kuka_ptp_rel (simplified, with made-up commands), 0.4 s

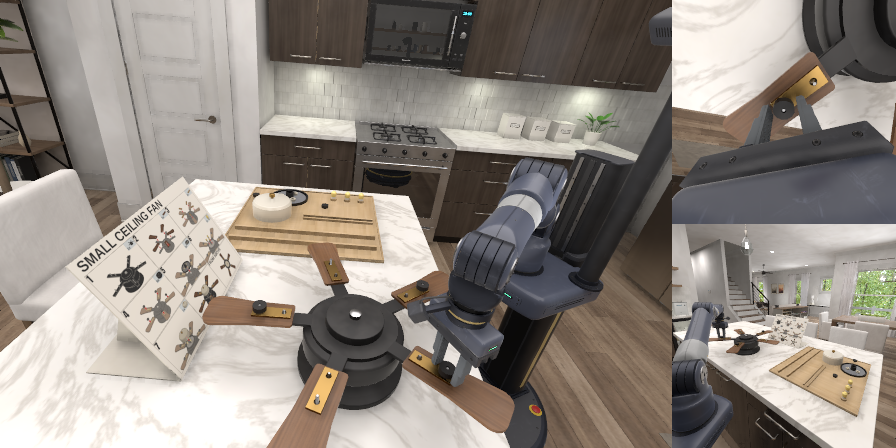R joints -29 65 24 0 91 24, 632 319 140, 0 0 -100, 8 -100 0, 37. Torso joints 560. Base. Camera 992 588 614, -37 -80 -47, -92 39 7

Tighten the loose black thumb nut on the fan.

PTP_REL {A1 0.03, A2 0.19, A3 -0.34, A4 0.05, A5 0.14, A6 -50.05}
